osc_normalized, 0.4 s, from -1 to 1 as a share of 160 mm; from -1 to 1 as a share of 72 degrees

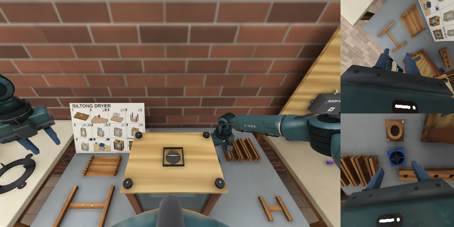R 534 -242 107, 0 0 -100, -24 97 0, 76. L 376 391 360, -1 0 -100, 65 -76 0, 44. Base. Head 0 40. Camera 114 0 710, 77 0 -64, 0 -100 0

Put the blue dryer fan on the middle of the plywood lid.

[0.003, 0.000, -0.137, 0.000, 0.000, 0.000, -0.38, 0.000, 0.002, 0.000, 0.000, 0.000, 0.000, 0.19, 0.000, 0.000, 0.000, 0.000, 0.000]
